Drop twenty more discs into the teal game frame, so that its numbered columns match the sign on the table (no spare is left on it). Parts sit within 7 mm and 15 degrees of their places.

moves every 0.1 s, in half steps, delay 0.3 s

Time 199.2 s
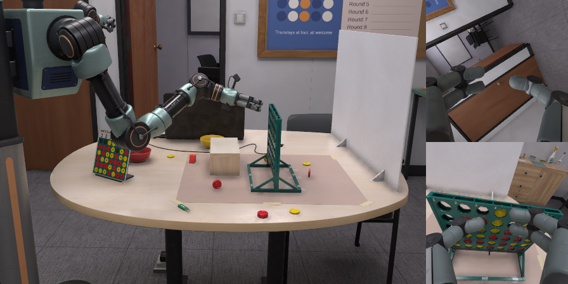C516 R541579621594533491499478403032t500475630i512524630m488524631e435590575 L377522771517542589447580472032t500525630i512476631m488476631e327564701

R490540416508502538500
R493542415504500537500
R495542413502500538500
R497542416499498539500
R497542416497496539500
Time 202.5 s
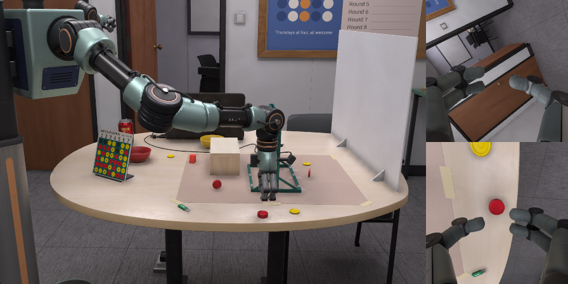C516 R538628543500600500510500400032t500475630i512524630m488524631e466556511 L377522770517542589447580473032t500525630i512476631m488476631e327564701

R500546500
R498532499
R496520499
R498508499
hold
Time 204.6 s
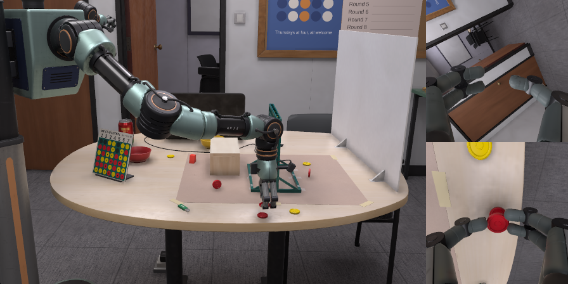C516 R539633544504600498509498400023t500479629i512517630m488521631e465561514 L377522770517542589447580473032t500525630i512476631m488476631e327564701

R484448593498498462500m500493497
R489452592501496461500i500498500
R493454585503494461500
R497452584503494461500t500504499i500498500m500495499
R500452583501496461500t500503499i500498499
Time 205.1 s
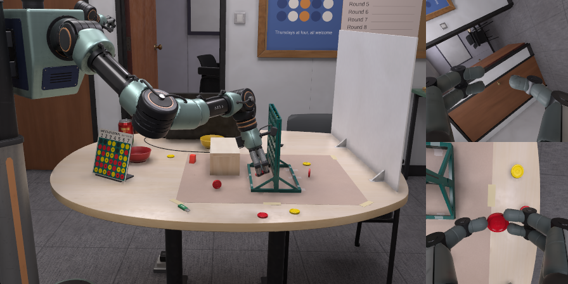C516 R537616566534594494507492401022t500479630i512516629m488521631e463559510 L377522771516542589447580472032t500525630i512476631m488476631e328564701

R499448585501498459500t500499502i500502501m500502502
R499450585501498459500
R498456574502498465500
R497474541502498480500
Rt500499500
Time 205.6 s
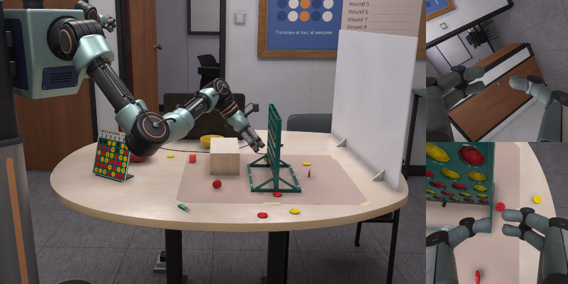C516 R538603588565576497507490401013t500484628i512515629m488515630e456577525 L377522771516542589447580472032t500525630i512476631m488476631e328564701

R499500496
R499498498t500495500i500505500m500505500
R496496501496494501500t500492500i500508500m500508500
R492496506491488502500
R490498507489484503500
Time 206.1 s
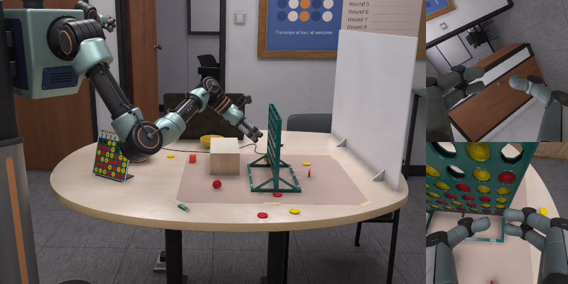C516 R538599596574567499507490401017t500482629i512516630m488516630e449585537 L377522770517542589447580473032t500525630i512476631m488476631e327564701

R487498511485478502500
R482496512483472501500
R480496513482470499500
R480496513482468497500
R480496513482466497500
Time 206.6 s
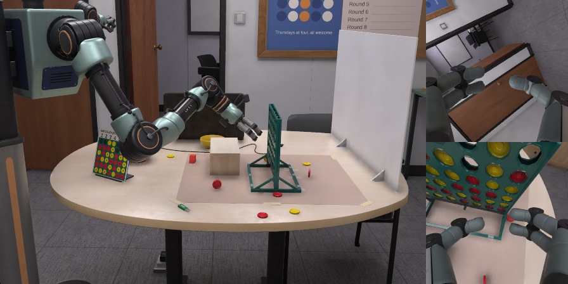C516 R536598599573568502521480404032t500475629i512524630m488524630e449585537 L377522771517542589447580472032t500525630i512476631m488476631e327564701

R480494511482466497500
R482494512482468497500
R482496512482468499500
R482496512482468499500
R483494510482468499500
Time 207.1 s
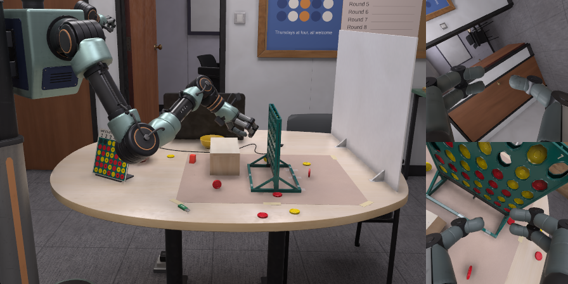C516 R531597603572568512547465419033t500475629i512524630m488524630e447585533 L377522771517542589447580472032t500525630i512476631m488476631e327564701

R483494510482468497500
R483496510480466497500
R485498510480468498500
R485496510480468498500
R485494510482468499500
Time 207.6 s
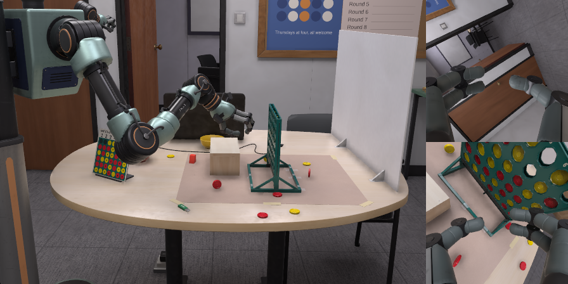C516 R526597606569570521567451443033t500475629i512524630m488524630e448584530 L377522771517542589447580472032t500525630i512476631m488476631e327564701

R483494510482468499500
R483494510482468499500
R483496510480468498500
R485496510480468498500
R485494510482468499500
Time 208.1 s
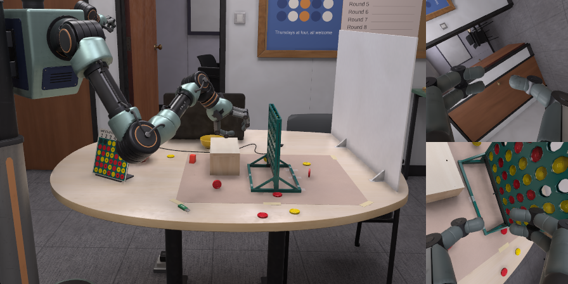C516 R522596609562573527578443475033t500475629i512524630m488524630e449583529 L377522771517542589447580472032t500525630i512476631m488476631e327564701

R485494510482468499500
R482494512480468498500
R480496511480468498500
R480494513480468498500
R480494513479470500500
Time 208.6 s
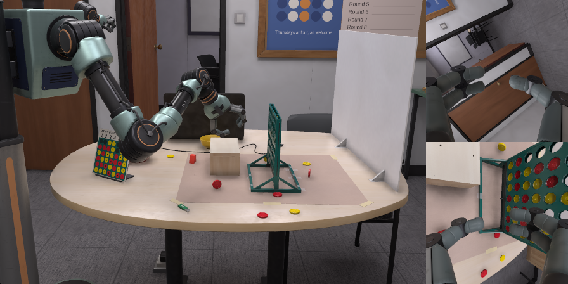C516 R518595612555578531579440509033t500475629i512524630m488524630e450583531 L377522771517542589447580472032t500525630i512476631m488476631e327564701

R479492515481470501500
R477492514482468499500
R477492514482466499500
R478492512484468500500
R481492509488472499500
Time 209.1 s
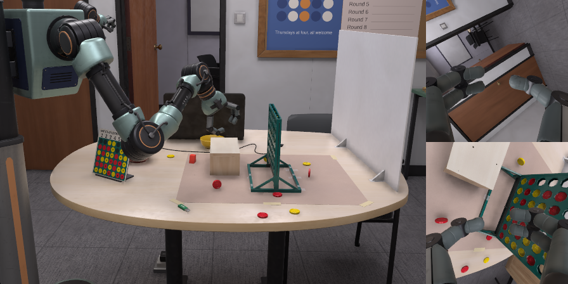C516 R513594616546583531572444542033t500475629i512524630m488524630e450585538 L377522771517542589447580472032t500525630i512476631m488476631e327564701

R486494506492478498500
hold
hold
R499498498500500500500
hold
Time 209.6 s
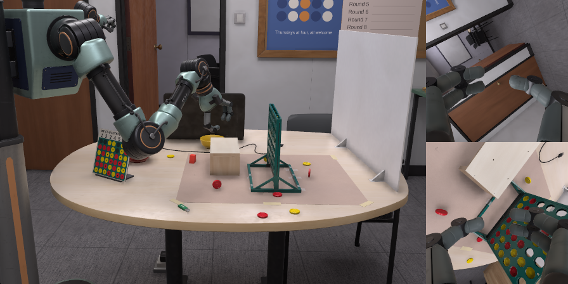C516 R508593619540586532558450564033t500475629i512524630m488524630e450586544 L377522771517542589447580472032t500525630i512476631m488476631e327564701

B500498498
B500489489
B500474474
B500459460
R510504488 B500449450
B499448448
B499454454
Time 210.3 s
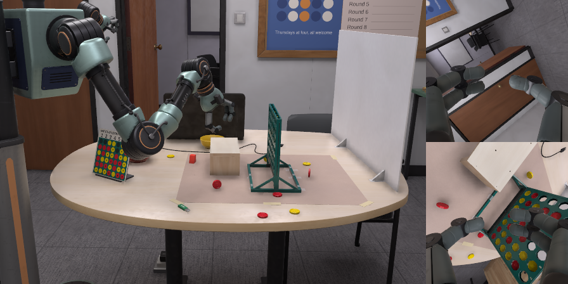C516 R511592612542586530559450563033t500475629i512524630m488524630e452586538 L385523768520542588446580474032t500525630i512476631m488476631e335564699

B500469468
B500486485
hold
hold
hold
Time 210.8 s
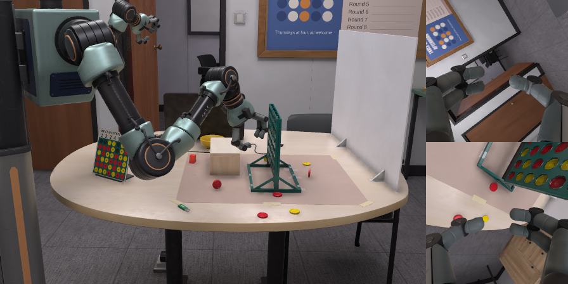C516 R533594566545586524569450552033t500475629i512524630m488524630e460586505 L434521739533541585442580484032t500525630i512476631m488476631e370564683

hold
hold
hold
hold
hold
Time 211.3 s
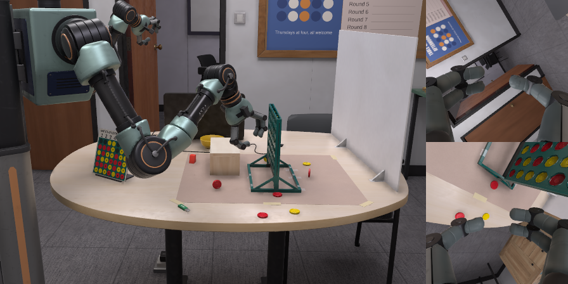C516 R531593567546586523569450552033t500475629i512524630m488524630e459586504 L433522741534542584442580484032t500525630i512476631m488476631e371564683

R502502501496494499500
R509506498494488498500
R513510497492480498500
R515514498488474497500
R517516499488468497500
